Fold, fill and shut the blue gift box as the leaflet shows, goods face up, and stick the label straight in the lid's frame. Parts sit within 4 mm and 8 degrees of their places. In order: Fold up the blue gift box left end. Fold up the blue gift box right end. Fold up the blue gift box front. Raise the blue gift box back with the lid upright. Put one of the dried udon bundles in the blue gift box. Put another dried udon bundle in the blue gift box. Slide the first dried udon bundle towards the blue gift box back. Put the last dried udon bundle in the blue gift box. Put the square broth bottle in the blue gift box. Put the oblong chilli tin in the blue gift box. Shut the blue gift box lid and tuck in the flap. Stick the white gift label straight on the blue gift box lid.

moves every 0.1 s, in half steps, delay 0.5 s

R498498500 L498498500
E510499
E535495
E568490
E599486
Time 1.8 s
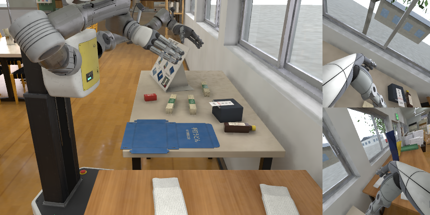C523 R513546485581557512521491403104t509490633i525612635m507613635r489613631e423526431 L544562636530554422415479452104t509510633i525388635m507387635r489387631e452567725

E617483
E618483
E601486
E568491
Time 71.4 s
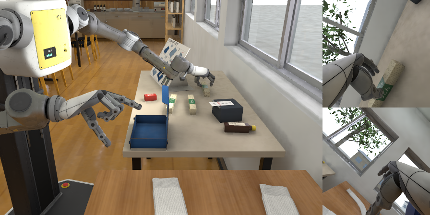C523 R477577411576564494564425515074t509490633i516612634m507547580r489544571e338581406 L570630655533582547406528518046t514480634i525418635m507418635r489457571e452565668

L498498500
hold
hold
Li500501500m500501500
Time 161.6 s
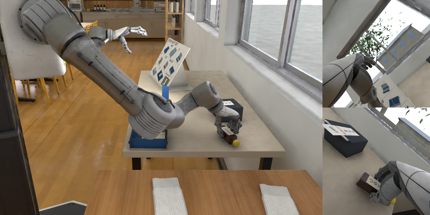C523 R571636510506600502595493531031t515528633i526576635m507575635r489547560e495578426 L468567648574564521434575503104t508517629i524380630m507380631r489379627e330569628

Rt500500499i500499500m500499500
Rt500499500i500501500m500501500
R498498499
Rt500501500i500502500m500501500
Rt500500499m500502500
Rt499496500i500505500m500505500
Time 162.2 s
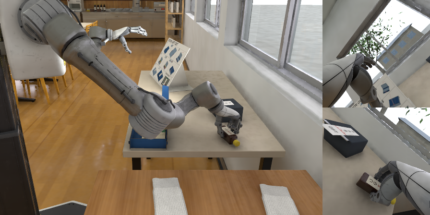C523 R571636510506600502595493531031t515528633i526576635m507575635r489547560e496578426 L468567648574564521434575503104t508517629i524380630m507380631r489379627e330569628

Rt498490500i500508500m500508500r500498505
Rt498487501i500511500m500510500r500497507
Rt498488500i500512500m500511500r500497507
Rt498489500i500512500m500511500r500499506
Rt498489500i500511500m500511500
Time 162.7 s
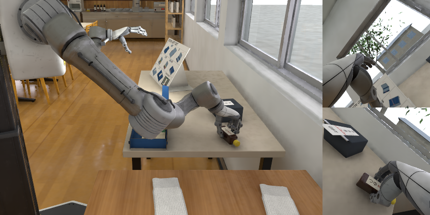C523 R571636510506600502595493531036t515526633i526578635m507578635r489547560e496578426 L468567648574564521434575503104t508517629i524380630m507380631r489379627e330569628

Rt498489500i500511500m500511500
Rt498489500i500511500m500511500r500500501
Rt498489500i499508501m500511500
Rt498490499i499507500m500510500
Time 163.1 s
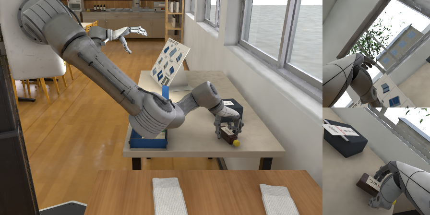C523 R571636510506600502595493531063t512512634i526591635m507590635r489543568e496578426 L468567648574564521434575503104t508517629i524380630m507380631r489379627e330569628

Ri500504499
hold
hold
hold
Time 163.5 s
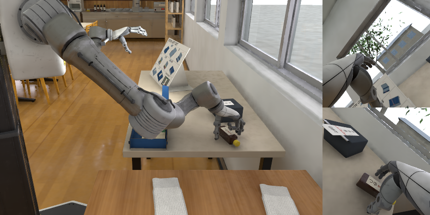C523 R571636510506600502595493531092t510498634i526606635m507605635r489544571e496578426 L468567648574564521434575503104t508517629i524380630m507380631r489379627e330569628

R498492499
R498476499
R500462497e513482492
R499454494e517476490
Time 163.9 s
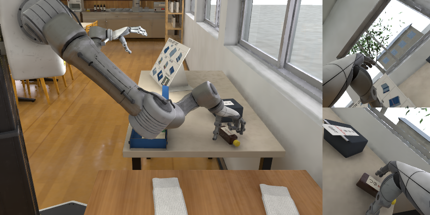C523 R571636510506600502595493531104t509490633i525608636m507612636r489543571e496578426 L468567648574564521434575503104t508517629i524380630m507380631r489379627e330569628

R498460496500494500500
R499476494500480500500
R499492494500470500500
R501496496500464500500
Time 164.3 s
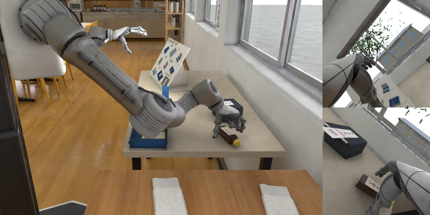C523 R571633510507600502595493531104t509490633i525607636m507613635r489543571e496577426 L468567648574564521434575503104t508517629i524380630m507380631r489379627e330569628

R501496496499464502500
R499498494500464503500
R499498494502464501500
R500498497502464501500
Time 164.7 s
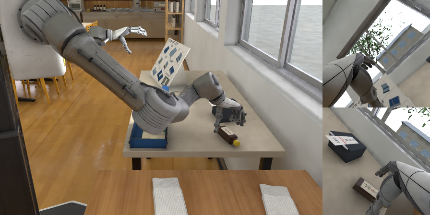C523 R571626509507600502591493540104t509490633i525607636m507613635r489543571e498572422 L468567648574564521434575503104t508517629i524380630m507380631r489379627e330569628

R500498497500464500500
R499498494500464500500
R499498494500464503500
R500498493500464503500
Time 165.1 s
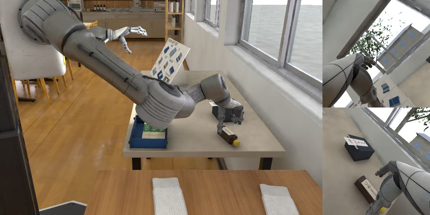C523 R571626509505600503577494563104t509490633i525607636m507613635r489543571e501566417 L468567648574564521434575503104t508517629i524380630m507380631r489379627e330569628

R499498494500464500500
R499498494500464500500
R499498494499464502500
R501498496499464502500e518480530
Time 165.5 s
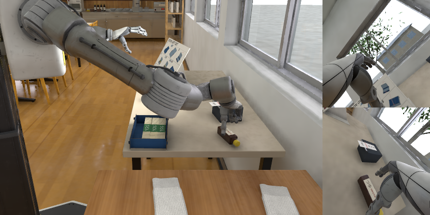C523 R571626508504600504557494582104t509490633i525607636m507613635r489543571e505557415 L468567648574564521434575503104t508517629i524380630m507380631r489379627e330569628

R500498497499464502500
R500498497499464502500
R498500496499464502500
R498500496499464502500
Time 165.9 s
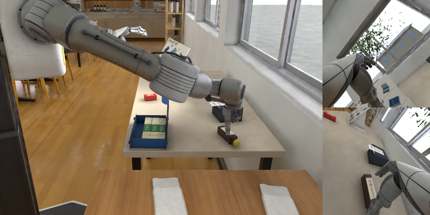C523 R572627508503600505533494594104t509490633i525607636m507613635r489543571e510548417 L468567648574564521434575503104t508517629i524380630m507380631r489379627e330569628

R498500496499464502500
R498500496499466502500
R498498496500474500500
R500498497500486500500
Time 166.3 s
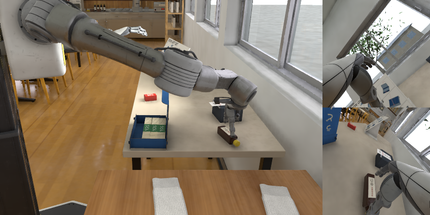C523 R572627507501600505507495600104t509490633i525607636m507613635r489543571e512546422 L469567648574564521434575503104t508517629i524380630m507380631r489379627e330569628

hold
hold
hold
hold
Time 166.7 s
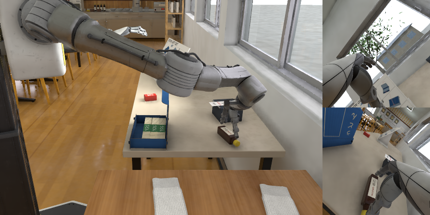C523 R572627507499600505481495598104t509490633i525607636m507613635r489543571e514549430 L469567648574564521434575503104t508517629i524380630m507380631r489379627e330569628

Rt500499500i500507498
Rt499492497i500515494m500506497r500500506
Rt498482491i500523487m499511492r498512531
Rt498477486i499526481m499525482r496552549
Rt498479485i499521481m499524481r498588533
Rr499582507
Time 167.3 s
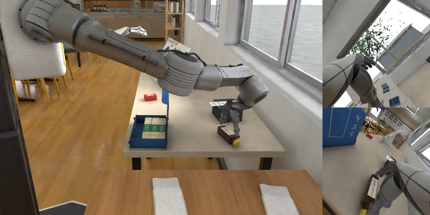C523 R572627507499600505477495597104t509490633i525607636m507613635r489543571e514549433 L468567648574564521434575503104t508517629i524380630m507380631r489379627e330569628

Ri500506494m500507493r503547489
Rr503516492
Rr502508495
R498504499500498500500t500501500i500495504m500496504r500499503
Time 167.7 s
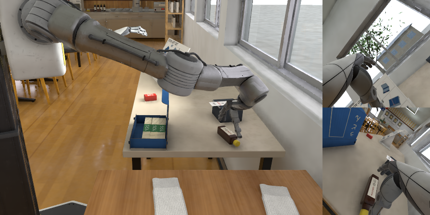C523 R572627507499600505478495597104t507473625i525629625m506625627r487556605e514549433 L468567648574564521434575503104t508517629i524380630m507380631r489379627e330569628

R497516500500494500500t500503502i500494506m500495505r500497504
R498526503500494500500i500494506m500495505r500495505
R499532502t501505503i500496504m500496504r500497503
R498530499t500504503i500498501m500499501
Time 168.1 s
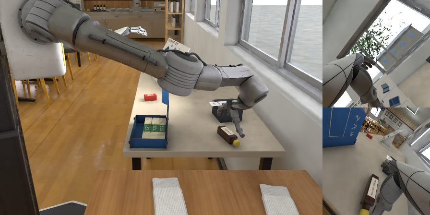C523 R572627507499600505478495597104t506461615i525642612m506642613r488638612e514549433 L468567648574564521434575503104t508517629i524380630m507380631r489379627e330569628

R497526498t500501500i500498501m500499501
R497516498t500501501i500498501m500499500
R498506499i500500501m500499501
Rm500499501
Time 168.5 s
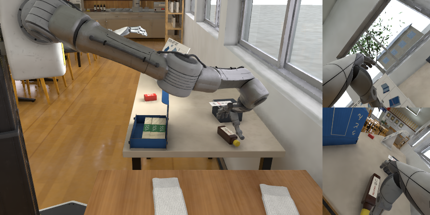C523 R572630507498600505475495597104t506463617i525637617m506638617r489637614e514551436 L468567648574564521434575503104t508517629i524380630m507380631r489379627e330569628

R498498499
hold
hold
Rt500503505i500494504m500496503r500496503
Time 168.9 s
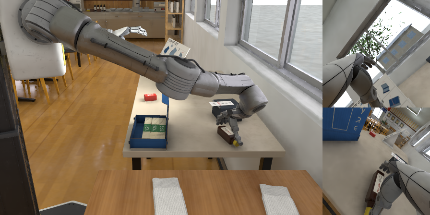C523 R572636507498600505474495597104t506466618i524634619m506636619r489635616e513555440 L468567648574564521434575503104t508517629i524380630m507380631r489379627e330569628

Rt501509507i500491507m500493506r500492506
Rt501512507i500488509m500490508r500490508
Rt501508504i500494504m500489508r500489508
Rt499502501i500496501m500500499r500495504
Rt499504503i500496501
Rt499506503i500494502m500500498
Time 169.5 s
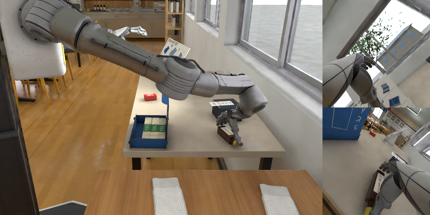C523 R572637507498600505474495597104t506468621i524634621m506634621r489635617e513555440 L468567648574564521434575503104t508517629i524380630m507380631r489379627e330569628

Rt499508504i500494503m500497501r500498501
Rt499508503i500493503
R497494498t499509503
R497486498t499510504i499492503e507488500
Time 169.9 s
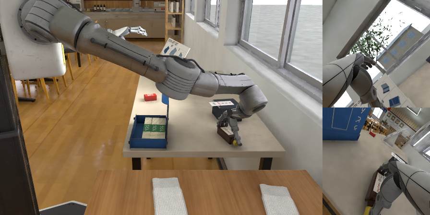C523 R572636507498600505474495597104t507472625i525627626m506627628r489622626e513555440 L468567648574564521434575503104t508517629i524380630m507380631r489379627e330569628

R500470497t499511504m500497501
R498452499t499512504i499492503
R497444498t499513505i499491504m500496501
R498450499t498514505i499490504
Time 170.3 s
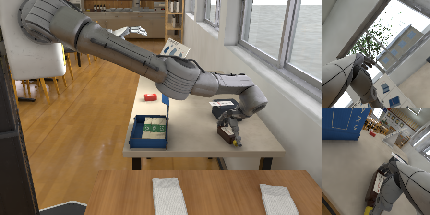C523 R572636507498600505475495597104t507474626i525626626m506627626r489621627e513555440 L468567648574564521434575503104t508517629i524380630m507380631r489379627e330569628

R498470499t498515506i499489505m500495502
Rt498517506
Rt498518506i499489504
Rt498519506i499488504m500495501
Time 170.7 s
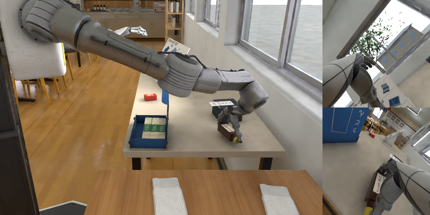C523 R572631507499600505475495597104t507476626i525625627m506626626r489621627e514551436 L469567648574564521434575503104t508517629i524380630m507380631r489379627e329569628

Rt498520506i499487504m500494501
Rt498521507
Rt498521507i499486505m500493502
Rt498522507i499485505
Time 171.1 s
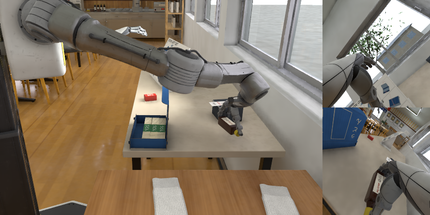C523 R572625507499600505474495597104t507475627i525625627m506625627r489621627e515548433 L468567648574564521434575503104t508517629i524380630m507380631r489379627e330569628

R500488497501506496500t498524507i499485505m500492502
R502474497502518487500t498525507i499484505
R506460499505530479500t498524507
R509446501507536476500t497523507
R509438509510536475500t497523507e493460444
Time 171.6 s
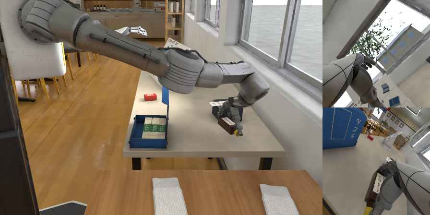C523 R572625507498600505474495597104t507476627i525625627m506626627r489621627e515548433 L468567648574564521434575503104t508517629i524380630m507380631r489379627e329569628

R507436517512532476500t497523507e496464460
R504434530512528479500t498524507
R500430539512526479500t498524507
R494422550512526479500t498524507
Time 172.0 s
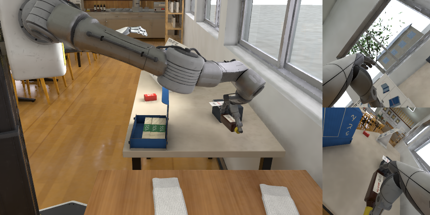C523 R573620507508600505486496599104t507477627i525625627m507626627r489621627e513545424 L469567648574564520434575503104t508517629i524380630m507380631r489379627e329569628

R487414564514526480500t498523507
R477408577513522482500t498523507
R468408587510518483500t498523507
R456414596508514486500t498523507
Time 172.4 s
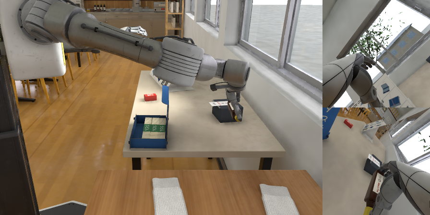C523 R576607511525596508510490599104t507477627i525625627m507626627r489621627e512537414 L468567648574564521434575503104t508517629i524380630m507380631r489379627e330569628

R444420600507510490500t498523507
R434430598t498523507m500491502
R423438595t498523507
R411450589497498500500t498523507
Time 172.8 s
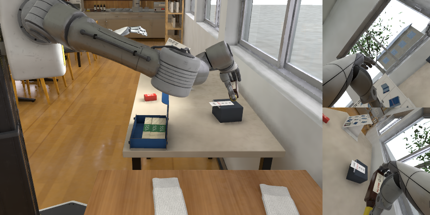C523 R574589524540591510526479594104t507477627i525625627m507626627r489621627e511545416 L468567648574564521434575503104t508517629i524380630m507380631r489379627e330569628

R398464582495494504500t498523507
R388480568495490507500t498523507e507492573
R380498552495488511500t498523507e503496561
R376518530492486514500t498523507
